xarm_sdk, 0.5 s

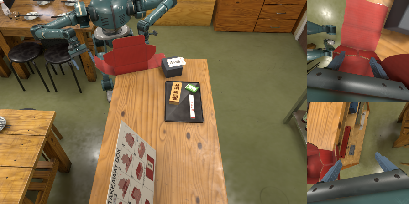R 474 -260 934, 49 24 -84, 7 -97 -23, 100. L 478 130 932, 0 0 -100, 100 -3 0, 75. Base. Camera 1709 -183 1940, -61 19 -77, 30 96 0
right.set_servo_cartesian([474.3, -259.6, 934.2, -164.5, -29.8, -3.5])
right.set_gripper_position(770)
left.set_servo_cartesian([478.0, 130.0, 931.9, 179.7, 0.2, 88.0])
left.set_gripper_position(581)
base.move(0.0, 0.0, 0.0)

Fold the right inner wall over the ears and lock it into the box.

right.set_servo_cartesian([482.2, -215.6, 945.4, -155.1, -29.4, -1.2])
right.set_gripper_position(773)
left.set_servo_cartesian([476.5, 130.7, 918.7, 180.1, 0.1, 88.3])
left.set_gripper_position(586)
base.move(0.0, -0.1, 0.0)
